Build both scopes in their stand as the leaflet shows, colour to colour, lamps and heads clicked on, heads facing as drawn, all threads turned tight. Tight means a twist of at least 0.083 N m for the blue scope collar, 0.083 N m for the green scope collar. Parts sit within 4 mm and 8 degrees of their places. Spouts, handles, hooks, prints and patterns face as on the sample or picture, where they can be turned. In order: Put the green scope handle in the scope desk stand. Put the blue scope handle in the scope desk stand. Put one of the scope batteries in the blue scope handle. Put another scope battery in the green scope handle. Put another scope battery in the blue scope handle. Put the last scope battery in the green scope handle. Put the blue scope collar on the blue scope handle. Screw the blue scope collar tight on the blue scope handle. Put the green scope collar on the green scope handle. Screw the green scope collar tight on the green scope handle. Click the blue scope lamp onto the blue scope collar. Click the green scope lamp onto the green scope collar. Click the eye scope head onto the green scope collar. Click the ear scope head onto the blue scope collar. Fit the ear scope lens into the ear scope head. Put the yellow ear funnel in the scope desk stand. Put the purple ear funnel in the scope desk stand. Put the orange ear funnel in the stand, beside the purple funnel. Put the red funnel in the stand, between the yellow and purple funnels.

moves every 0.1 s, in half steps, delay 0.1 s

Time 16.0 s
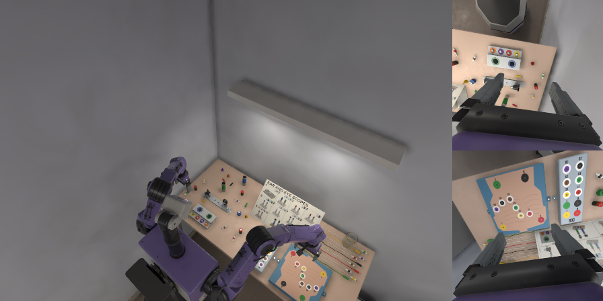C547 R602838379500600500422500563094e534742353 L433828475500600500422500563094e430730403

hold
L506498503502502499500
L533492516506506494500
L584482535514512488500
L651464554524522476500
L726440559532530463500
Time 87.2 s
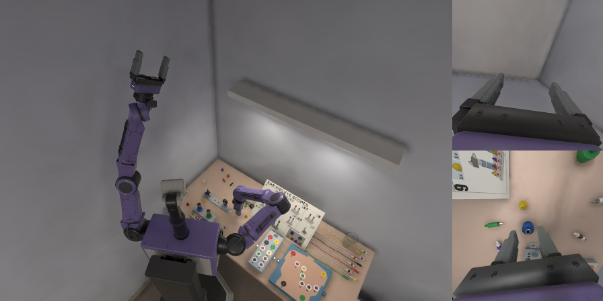C547 R521887467500600500462500408042e566781418 L440604453537412531564548560094e394728412

R499538498
R499528498
R500516500
hold
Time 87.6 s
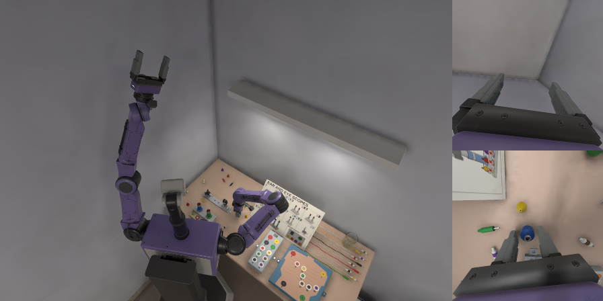C547 R520893467500600500462500408042e564783420 L440604453537412531564548560094e394728412

hold
hold
hold
R500500500500500500460
R499500498500500500460
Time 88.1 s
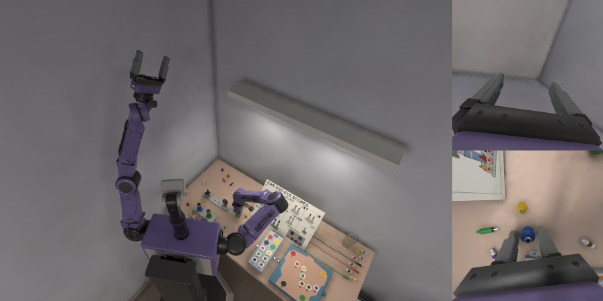C547 R521894467500600500462500408042e564784421 L440604453537412531564548560094e394728412

R499500498500500500464
hold
R500500500
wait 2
R500480500
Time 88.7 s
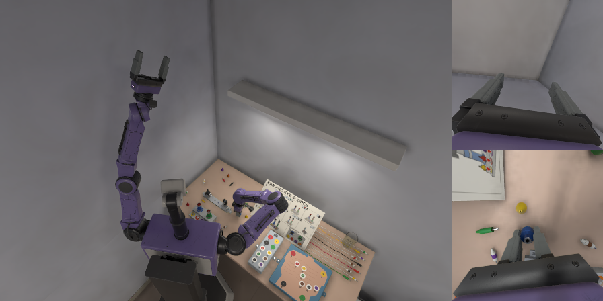C547 R520894467500600500462500408026e564784421 L440604453537412531564548560094e394728412

R496456500500498500500e511482483
R476430501500492500500
R450416504500484500500
R420422506500472500500
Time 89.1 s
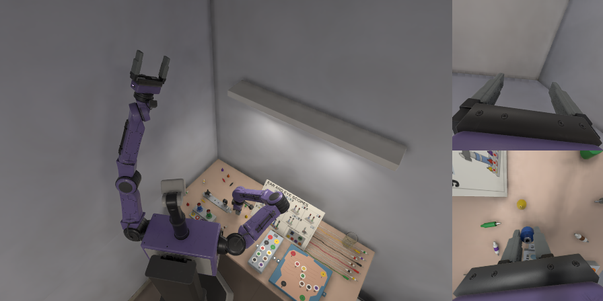C547 R519887467500600500464500407026e565781419 L440604453537412531564548560094e394728413

R395436508500464500500e455470535
R382450508498460501500
R375458507498458501500
R373462508499458503500
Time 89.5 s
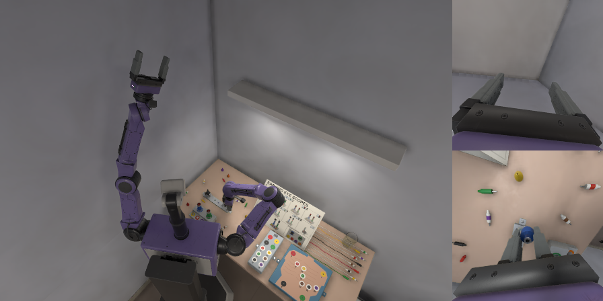C547 R502876468500600500483500402026e558776423 L440604453537412531564548560094e394728413

R372462506501458502500e425492551
R370462507501458502500e423496547
R370462507500458500500e420500545
R371464509500456500500
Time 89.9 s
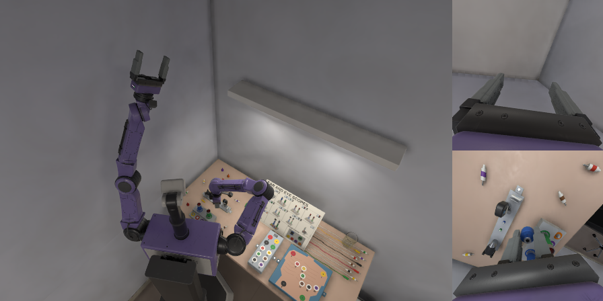C547 R482870469500600500506500400026e546774432 L440604453537412531564548560094e393728413

R373464508500458500500
R384470507501460502500
R398476504501466502500
R427492502501476502500e449516518
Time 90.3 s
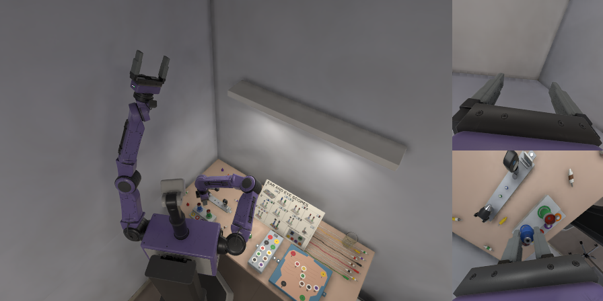C547 R460864471500600500532500405026e528774439 L440604453537412531564548560094e393728413

R454504502501484502500
R478510500
hold
hold
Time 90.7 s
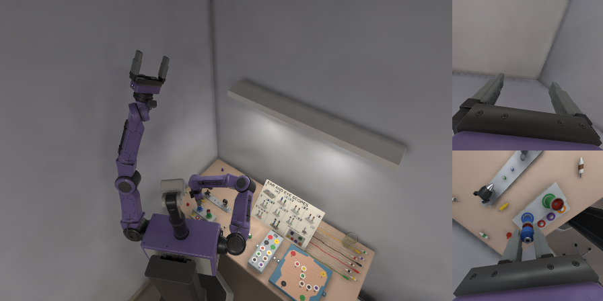C547 R454865471500600500538500408026e524776441 L440604453537412531564548560094e394728413

hold
hold
hold
R500500500
hold
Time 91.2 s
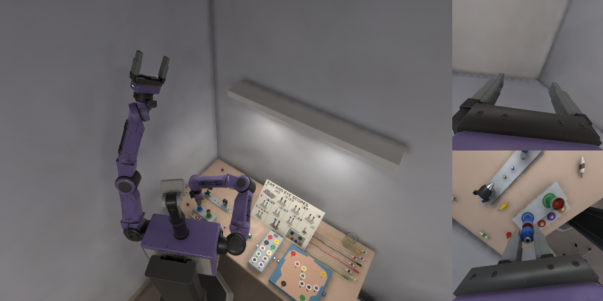C547 R454865471500600500538500408026e524776441 L440604453537412531564548560094e394728413

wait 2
R500502500
R500506500
R502510499
R502512499
R502512499
